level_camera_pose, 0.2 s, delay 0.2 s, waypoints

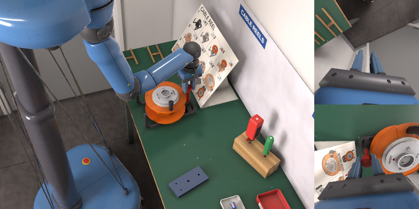R 142 1366 1243, 0 100 0, -89 0 -46, 30. L -329 1289 1652, 5 99 14, -94 0 35, 24. Base. Camera 1496, 0 77 64, 100 0 0
R536842561500600500411500454030 L418822663505599514406500535024 B500500500

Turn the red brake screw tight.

R536841561499600500409499542000 B500501500
